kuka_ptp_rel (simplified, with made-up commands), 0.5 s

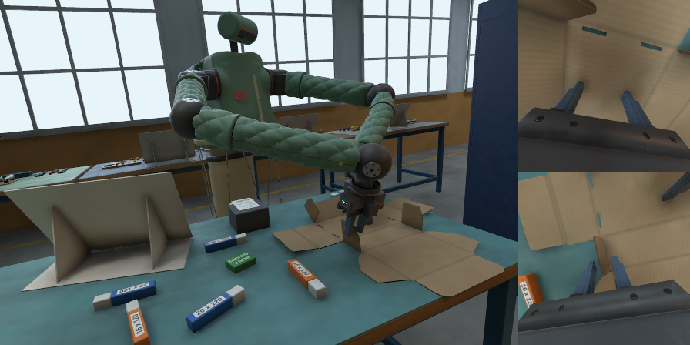R joints 75 26 -94 65 95 -86 49, 888 -146 860, -31 6 -95, 18 98 0, 29. L joints 76 25 -105 89 77 -69 -33, 777 23 815, 0 0 -100, 98 -18 0, 70. Torso joints 789. Base. Camera 1352 -714 1203, -83 51 -22, 54 84 -10

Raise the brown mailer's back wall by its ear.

R: PTP_REL {A1 -0.06, A2 0.09, A3 0.07, A4 0.08, A5 -0.02, A6 0.10, A7 -0.06}
R: GRIP(21.2)
L: GRIP(70.0)
